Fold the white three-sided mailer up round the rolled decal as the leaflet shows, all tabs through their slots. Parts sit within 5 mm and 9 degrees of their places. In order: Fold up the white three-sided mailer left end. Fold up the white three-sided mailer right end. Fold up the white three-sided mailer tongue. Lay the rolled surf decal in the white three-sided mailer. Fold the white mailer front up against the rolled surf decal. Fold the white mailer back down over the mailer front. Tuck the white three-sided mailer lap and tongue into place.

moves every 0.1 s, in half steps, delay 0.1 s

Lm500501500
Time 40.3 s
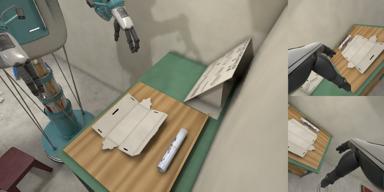C548 R415590338500600500569500427096t515488623i521606624m504606625e350595359 L480594403500600500431500573096t515512623i521394624m504394625e449587478

R510502494502498498500t500506501i500494501m500494500e500498490 L509500498498498502500t500494501i500506501m500506500
R524504485505496495500t500511501i500489501m500488500e499494475 L521502497495496505500t500489501i500511501m500512500
R534506475508496492500t500511501i500488501m500488500e500490465 L532502495492496508500t500488501i500512501m500512500
R542506469509494490500t500512500i500489500m500488500e499486461 L540502495491494510500t500488500i500512500m500512500
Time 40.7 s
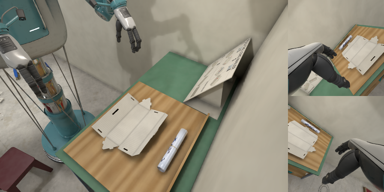C548 R419590335503600503570500429082t515498624i521595626m504596625e350594354 L483594402497600497430500571081t515502624i521405626m504405625e450587478

R549506466511492488500t500512500i500489500m500488500e498482454 L545502494490492510500t500488500i500511500m500512500
R551508464511492488500t500512500i500490500m500488500e497478448 L547502492487492511500t500488500i500510500m500512500
R554508463513492487500t500512500i500489500m500488500e496476446 L549502493487492511500t500488500i500511500m500512500
R556508461513492487500t500511500i500489500m500488500e496472446 L551502491487492511500t500489500i500511500m500512500
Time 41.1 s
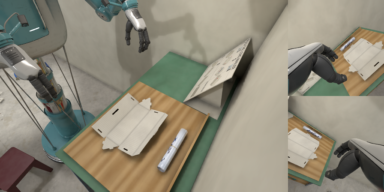C548 R430592329510599512574501433053t515513625i521581626m504580625e350589344 L493595400489599488426500567052t515487625i521419626m504420625e451587475

R558508460513492487500t500510500i500488500m500488500e498468446 L553502492487492511500t500490500i500512500m500512500
R558510460513492487500t500509500i500487500m500488500e499466449 L551504493487492511500t500491500i500513500m500512500
R556510461513492487500t500510500i500487500m500488500e503464451 L551504493486492509500t500490500i500513500m500512500
R554508463513492487500t500510500i500493500m500492500e504462456 L549504493486492509500t500490500i500507500m500507500
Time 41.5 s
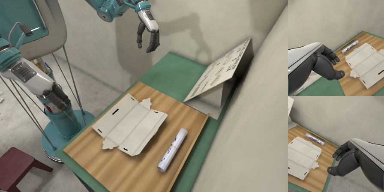C548 R441593322516596521577501437029t515523625i521567626m504567626e351584336 L502595399482596479423499564028t515477625i521433626m504433626e453586473

R551508464513494489500t500511500i500493500m500494500e508462463 L545502494488492509500t500490500i500506500m500506500
R548508468511494488500t500504499i500494499m500497499e513462470 L543502493490492508500t500496499i500506499m500503499
R543508473510494490500t501516494i499486495m500492497e517470481 L538502494490494508500t501485494i499514495m500508497
R536506475508494492500t500502499i500498499m500499499 L532502495490494506500t500498499i500502499m500501499
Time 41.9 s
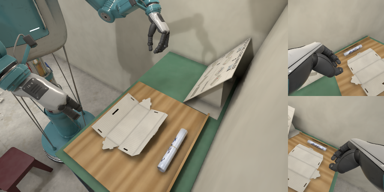C548 R452595315522592531581500441009t515534624i521557625m504559625e353575328 L512595397477592470420499559009t515466624i521443625m504441625e455585469

R524504483505496495500t501511497i500495498m500497499 L521502499493496503500t501489497i500506498m500503499
Rt502518493i499490496m500495498 L508500500t502482493i500510496m500505498
Rt500495502i500505501m500502501 Lt503477489i499514493m500507497
Ri501506502m500504502 Lt500505502i500496501m500497501
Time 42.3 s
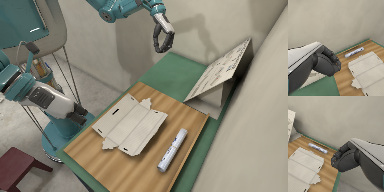C548 R456595313524591535582500443000t515543621i520554624m504554623e356572327 L515596397476591466418500558000t515455620i521448623m504448622e456584467

Rt500492503 Lt500511504i500493502m500494503
R500504500 L500504500
R500510500e501512504 L500510500e502506502
R500520500e503524505 L500520500e503516505
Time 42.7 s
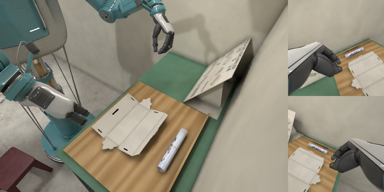C548 R456596313524591534582500442008t515535624i521558625m504558625e356572327 L515596396476591466418500558007t515464624i521442625m504442625e456584467

R502530500e503536503 L502530500t500500501i499500500e505526505
R502536498e502544500 L502536500i500501500e505534505
R500544500e502550500 L500544500500500502500t500499500e505540507
R500552500e502554502 L498552500e503544507
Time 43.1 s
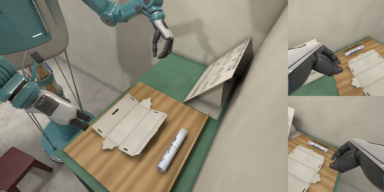C548 R456603312524591534582500442008t515535624i522558625m504558625e357579327 L515603397476591466418500558008t515465625i521442625m504442625e457589468

R502554500e502554502 L500554500e501546506
R502552500e502554500 L500550498e501544504
R500546500e500552500 L500546500e503544505
R498544500e500550498 L500544500e503542505
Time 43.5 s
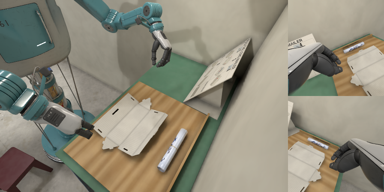C548 R456614313524591534582500443008t515535624i522558625m504558625e357590328 L515614396475591466418500558007t515464625i521442625m504442625e457599470

R500540500e501548496 L500540500e503542503
R500542500e503548497 L500542500e503542503
R500540500e503548497 L500542500e503542503
R500544500502500500500e502550498 L500544500e503542503
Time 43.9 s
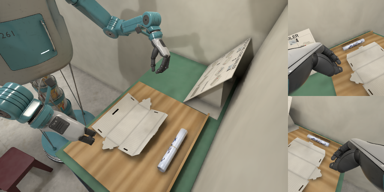C548 R456623312524591534582500442008t515535624i522558625m504558625e357601327 L515623396475591466418500558007t515464625i521442625m504442625e458608471

R500542500e503550497 L502542500e505542503
R500544500e503552497 L502544500e505542503
R500542498e501550496 L500540500e505542503
R500544500e501550496 L498542500e503542503
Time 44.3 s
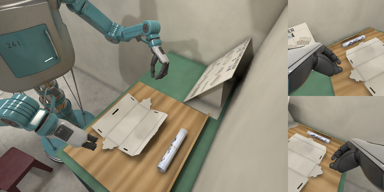C548 R456632312524591535582501442008t515535624i522558625m504558625e358611327 L515632396475591466418500558007t515464625i521442625m504442625e459617471

R500542500e503550497 L500542500e503542503
R500542500e503550497 L500544500e505542503
R502542500e503550497 L500544500e505542505
R500542500e501550496 L500542500e505542505
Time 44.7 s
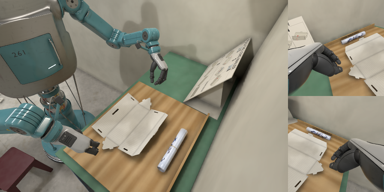C548 R456641312524590535582501442008t515535624i522558625m504558625e358622326 L515641396475591466418500558007t515464625i521442625m504442625e459626472

R500542500e503550495 L500540500e505540503
R500542500e503552497 L500540500e505540503
R500542500e503552497 L500542500e505540505
R500542500e503552497 L500542500e505540505
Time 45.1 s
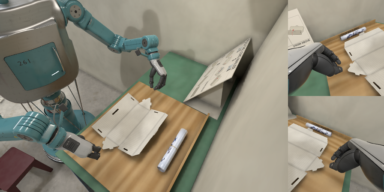C548 R456650312524591535582501442008t515535624i522558625m504558625e359633325 L515650396475591466418500558007t515464625i521442625m504442625e460635473

R500540500e503550495 L500540500e505540505
R500538500e503550495 L500538500e507538506
R500532500e506550493 L500534500e508536508
R500526500e506546493 L500528500e509534506
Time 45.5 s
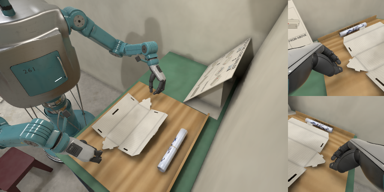C548 R456659312524591535582501442008t515535624i522558625m504558625e360646324 L515659396475591466418500558007t515464625i521442625m504442625e462645475

R500516500498500500500e505532497 L500518500e507522506
Re502516500 Le505506507
L500500502
R500502502 L498502502500500500500
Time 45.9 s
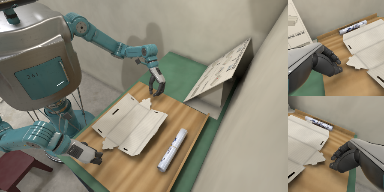C548 R456661312524591534582500442008t515535624i522558625m504558625e361651323 L515661396476591465418500558007t515464625i521442625m504442625e463648476

L500502500
hold
hold
R502508502 L498508498
R505516505e495500497 L495516493
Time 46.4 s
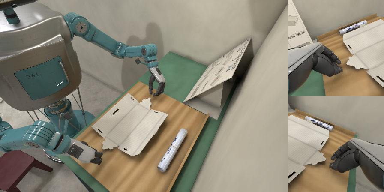C548 R456661313524591534582500442008t515535624i522558625m504558625e361651324 L515661397476591465418500558007t515464625i521442625m504442625e463648476

R508518510e493498494 L492520488
R512514511e497498493 L491516486
R514508520e501494494 L486510480
R519504525e504490491 L481504475
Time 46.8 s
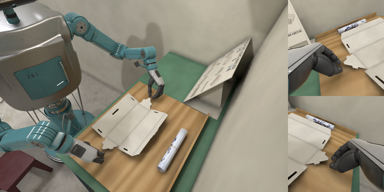C548 R458664314524591534582500442008t515535624i522558625m504558625e360650323 L514664394476591466418500558007t515464625i521442625m504442625e462649475

R520496527e507484487 L480496473
R520492529e509482486 L480492471
R519488527498500502500e516482491 L481486473503500497500
R517486524493500505500i499500500 L481484475508500494500i500499500
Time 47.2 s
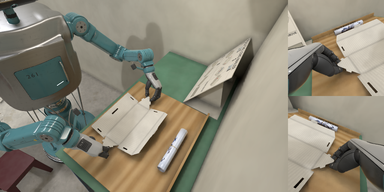C548 R462663321524591534582500442008t515535624i522558625m504558625e363646320 L510664388476591466418500558007t515465625i521442625m504442625e462650471

R517486524488500509500 L483486478512500491500
R517488522483500512500 L485490476517500488500
R519492525482500514500 L483492476520500486500i499499500
R519494527482498514500 L481494473520500486500
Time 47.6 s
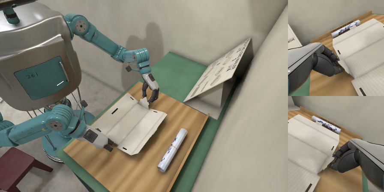C548 R465661325519595526582500442008t515535624i521558625m504558625e368643321 L507661384482595474418500557008t515464625i521442625m504442625e465649468

R519498527483498511500i501500500 L480500473515500489500
R519504525488500508500 L481504475510500492500
R517508522 L484508478
R514510520498500502500e514492503 L486512480i501500501
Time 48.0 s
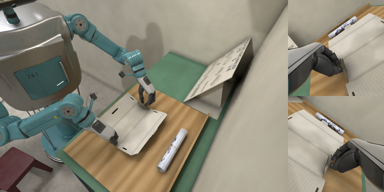C548 R468661330511598515582500443008t515535624i521558625m504558625e375640324 L503661379490598485418500557008t515464625i520441625m504442625e468648462

R512516517e507492497 L488514483
R511518515e505492497 L487516485
R509516512e502494498 L492516488
R506514510e501496496 L494518490502500500500
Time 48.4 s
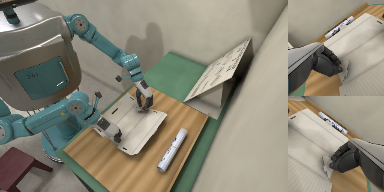C548 R471664333510598514582500443008t515535624i521558625m504558625e378638325 L501664375490598485418501557008t515464625i521441626m504442625e467650459

R503512505e500498498 L497512495i500500499
hold
hold
Lt501501500
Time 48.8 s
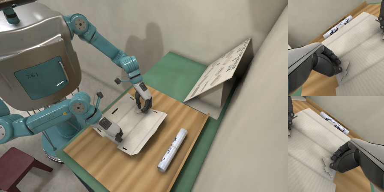C548 R472665335510598514582500443007t515536624i521558625m504558625e378637324 L500665374490599486418500557007t514464624i521442625m504442625e467651458

hold
Rt501500500 Lt502501500
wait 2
Rt501499500
hold
R500496500e499494494 L498498500
R500484500502500498500e501488488 L498484498498500502500t503501501m500499501
R502466500505500497500e503484488 L498466498495500503500
R502454502505500495500 L498454498493500505500
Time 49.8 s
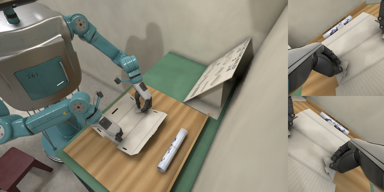C548 R472663335511598515582500443008t515535624i521558625m504558625e378635322 L500663374489598485418500557009t516465625i521442625m504441626e468650457

R505448503505500495500 L499448496495500505500t499500500
R510446502507500495500t500501500 L502446490495500505500m500501499
R508460502 L502460490t498499499
R504482501 L501482496498500502500
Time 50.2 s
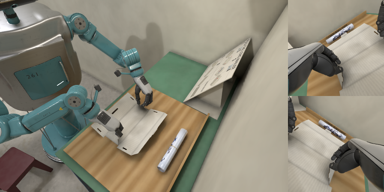C548 R474652336514597520582500443008t515535624i521558625m504558625e380632322 L499652372486597481418500557009t516465625i521442625m504442625e471647453

hold
hold
hold
hold
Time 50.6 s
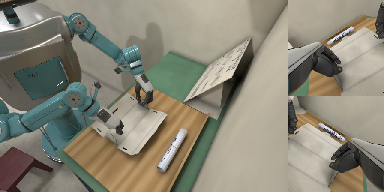C548 R474651336514597520582500443007t516536624i521558625m504558625e381631322 L499651372486597480418500557008t515465624i521442625m504442625e471647453

hold
R512506494502500498500t500498500i500502500m500502500e502490492 L506496481504502499500t500502500i500498500m500497500
R525510489503500497500t500492500i500507500m500507500e505478489 L513492462509504498500t500508500i500492500m500492500
R535514483503500495500t500487500i500513500m500512500e509474490 L518488447513506499500t500513500i500487500m500487500
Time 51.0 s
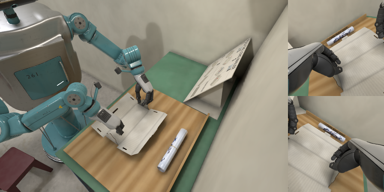C548 R475651336515597520582500443008t515535624i521558625m504559625e381631321 L500651371486597481418500558009t515465624i521441625m504441625e472647452

R539512482504500493500t500484500i500516500m500516500e512474494 L521488443513508499500t500517500i500484500m500484500
R537514484505502495500t500487500i500513500m500513500e513476499 L522490441513508499500t500518500i500483500m500483500
R531516489505502495500e512478501 L522494439513506499500t500518500i500483500m500483500
R522520495e508486500 L523498435513504499500t500513500i500488500m500487500
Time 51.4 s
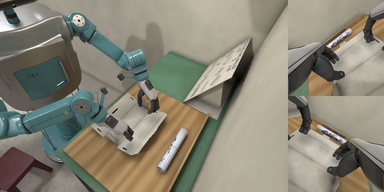C548 R483654332518596523582499442041t515519624i521575625m504575625e383625320 L504649360486599491421494562044t515483624i521423625m504423625e477641437

R513522499e502494498 L524500432513504499500m500493500
R505528503t500499500e498498498 L521502433513506499500
R503532505e497496497 L522502437511504498500
R499532504e497496495 L518504449506502499500
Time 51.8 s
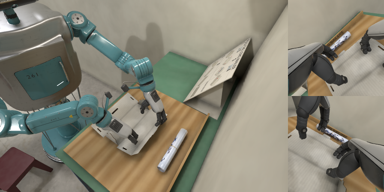C548 R486660332519595524581498442047t515516624i522578625m504578625e385622320 L510649345486599503424487564069t515495624i521411625m504411625e478630418

R500532502e497496495 L515510462
R500528500e497496495 L511526472
R500524502e498498498 L509538477
R500524502e498504502 L505544485
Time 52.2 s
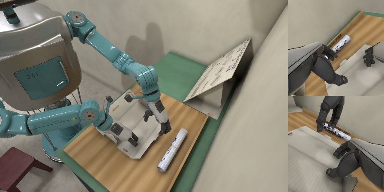C548 R486665332520595524581498442048t516515624i522578625m504578625e385621319 L513652337486599505425486564069t515496624i521411625m504411625e476628413

R500526502500500500500e499508504 L502544492
L496536501
R498524502m500502502 L490526506
L488516509
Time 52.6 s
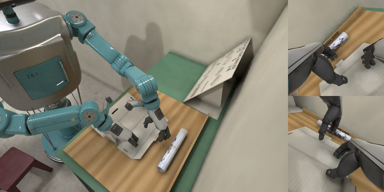C548 R486666332521595524581496442048t516514624i522578625m504577624e384621319 L512659336486599505424486564069t515496624i521411625m504411625e475630413

Rt499502501m500502503 L488510509
Rm499502503 L490506510
L492506508
Rt498503500m499503503 L490510508
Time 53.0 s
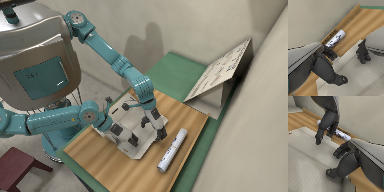C548 R486666332521595524581496442048t516514625i522578625m505577624e384621319 L510662338486599504424487564070t515496624i521410625m504410625e474634416

L490512508
Rm499504503 L490514510m500503500
L490516508m500505500
Rt499504499m499505503 L492516506i500503501m500506500
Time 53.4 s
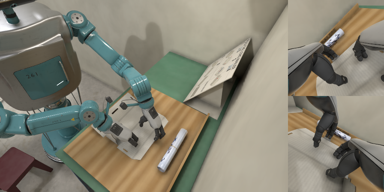C548 R486666332521595523581496442048t515514625i522578625m504577625e384621319 L508663339487599504424487564073t515496624i521409625m504406625e474636418

L495520505m500507501
L497520503
L502514500
Rm500506503 Li500499499m500503500
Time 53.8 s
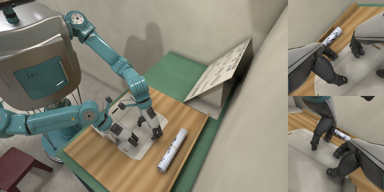C548 R486666332522595523581495442045t515517624i522578625m504577625e384621319 L506664340487599504424488564069t515496624i521412626m504411625e473638420

Rt499501500
Rt499500500m500507503
Li500499500
hold
Rt498499500m499508503 Lm500502500
R498522502 L500508500
R496498501501500504500m499509503 L500498500m500501501
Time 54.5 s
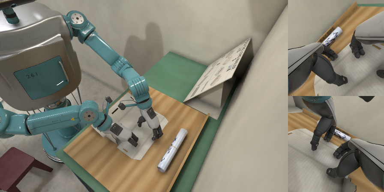C548 R486666332522595523581495442045t515517624i522578625m504577625e384621319 L506665340487599504424488564069t515496624i521411625m504412625e473637420

R492472498497500503500t499498500 L500488500
R489444495493500503500 L505476497498500500500
R485430495492498500500t501499500m500497498 L510466494495498497500
R479438491492498500500m501494497 L521464488487496493500m500499499
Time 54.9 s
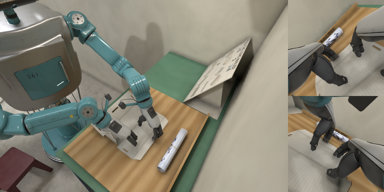C548 R485660332521596520581495442051t514516624i521578625m503585628e384619317 L507662340487599504424487564069t515496624i521411625m504412626e474637419

R473454484494498501500m501494498 L533468481483496492500
R462466477494496499500e468482462 L540478476484496490500
R451476470492494498500 L545486473486494491500m500499500
R443490471492494498500 L552494471490494491500
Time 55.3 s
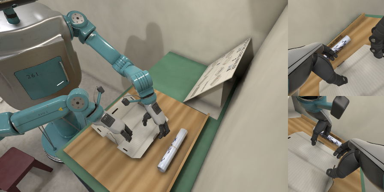C548 R479649329521597515582491444048t515515624i521578625m504579625e379614311 L513655336492600494422498563070t515496624i521411625m504412625e475634418

R440500474492496498500 L559496468492496492500
R435508477492496498500 L563500467494496492500
R433510479492494498500 L565500468493496494500
R438510482494496499500 L560500471493496494500
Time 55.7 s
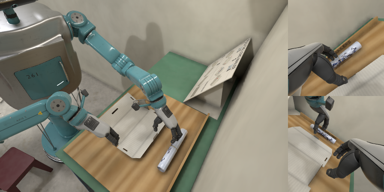C548 R466648322523597510584485447048t515515624i521578625m504578625e367615302 L525654330498599487420506560070t515496624i521411625m504411625e476629413

R450508485496496499500 L548500476495496495500
R471504491498498500500 L527500488
L509500496
hold
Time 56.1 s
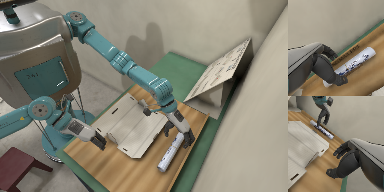C548 R456649319524597507585482450048t515515624i521578625m504578625e357617297 L535654325501599484419510558070t515496624i521411625m504411625e475621406

hold
L500516498t500496500i500504500m500503500
L501530494t500491500i500509500m500508500
L499538494t500487500i500513500m500512500
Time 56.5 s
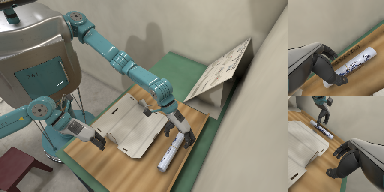C548 R456649319524597507585483450048t515515624i521578625m504578625e357617297 L536655325501599484419510558068t515495624i521412625m504412625e475621406

L499536494t500488500i500513500m500512500
L499534494t500489500i500512500m500512500
L499528496t500491500i500505500m500510500
L500518498t500493500i500505500m500505500
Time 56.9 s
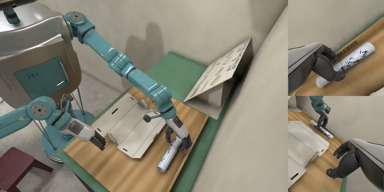C548 R456649319524597507585483450048t515515624i521578625m504578625e357617297 L536663323501599484419510558035t515479624i521429625m504428625e473623404

L500510498t500498500m500503500
Li500502500m500501500
R500502500 L500504500t501493498i499505499m500503499
Lt501486497i499508498m500504499
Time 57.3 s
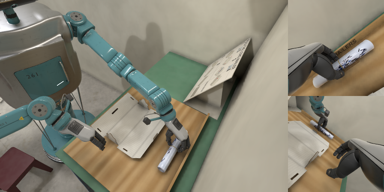C548 R456649319524597507585483450048t515515624i521578625m504578625e357617297 L536665323501599484419510558030t515477624i521431625m504431625e473622404

Lt501486497
Lt501485496i500510497m500507498
hold
Lt501486497i500510498
hold
L500498500
L502482502
L501464506
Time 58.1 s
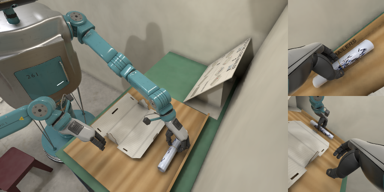C548 R456650319524597507585483450048t515515624i521578625m504578625e357617297 L536665323501599484419510558028t515476624i521433625m504433625e473623404

L498452508
L493450511
L475452521
L453456534e513536550
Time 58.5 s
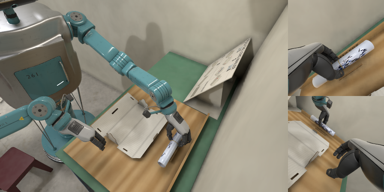C548 R456650319524597507585483450048t515515624i521578625m504578625e357617297 L535655325501599484419510558028t515476624i521433625m504433625e475622406

L432460548
L417466557
L415478559
L417490559
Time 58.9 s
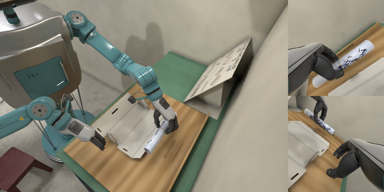C548 R456650319524597507585483450048t515515624i521578625m504578625e357617297 L520647335502599484419511557028t515476624i521433625m504433625e477632418

L415500559
L414508561
L414512561
L417514559e487532550
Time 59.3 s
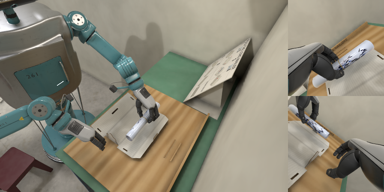C548 R456650319524597507585483450048t515515624i521578625m504578625e357617297 L502647348502599484419511558028t515476624i521433625m504433625e474641429

L426514553e488526544
L439512544e489520532
L464508525
hold
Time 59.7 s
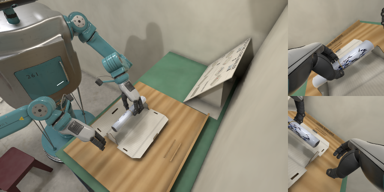C548 R456650319524597507585483450048t515515624i521578625m504578625e357617297 L487649358502599484419511558028t515476624i521433625m504433625e471647438

hold
hold
L500516500
L500534500
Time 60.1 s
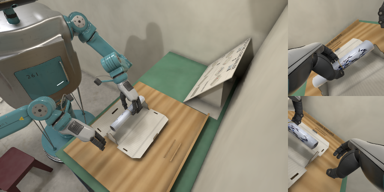C548 R456650319524597507585483450048t515515624i521578625m504578625e357617297 L487650358501599484419510558028t515476624i521433625m504433625e471647439

L500548500
L500550498
L500544498
L500536498
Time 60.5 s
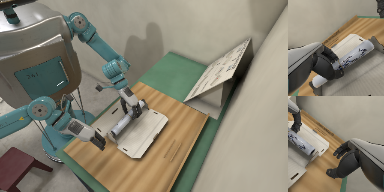C548 R456650319524597507585483450048t515515624i521578625m504578625e357617297 L487659358501599484419510558028t515476624i521433625m504433625e468651443

L500526500
L500516500
L500510500
L500508500
